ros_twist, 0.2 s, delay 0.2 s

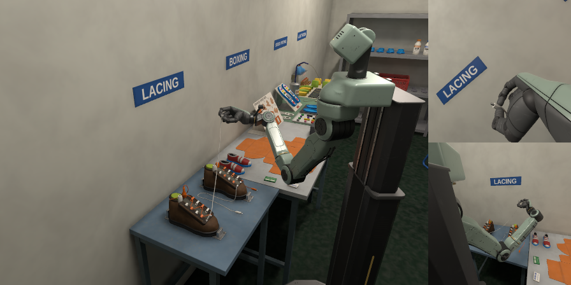R 506 -447 429, 81 57 -12, 58 -77 25, 0, tips 23 44 128, 27 67 131, 8 54 76, -14 51 67. Base. Camera 508 1066 1002, 2 -90 -43, -100 -2 -1

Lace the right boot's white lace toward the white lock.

twist: {linear: {x: 0.114, y: -0.153, z: -0.150}, angular: {x: 0.36, y: 0.25, z: -0.27}}
gripper: {position: 0.000}
thumb: {thumb_x: 0.000, thumb_y: 0.000, thumb_z: 0.000}
index: {index_x: 0.000, index_y: 0.000, index_z: 0.000}
middle: {middle_x: 0.000, middle_y: 0.000, middle_z: 0.000}
ring: {ring_x: 0.000, ring_y: 0.000, ring_z: 0.000}
cmd_vel: {linear: {x: 0.000, y: 0.000}, angular: {z: 0.00}}
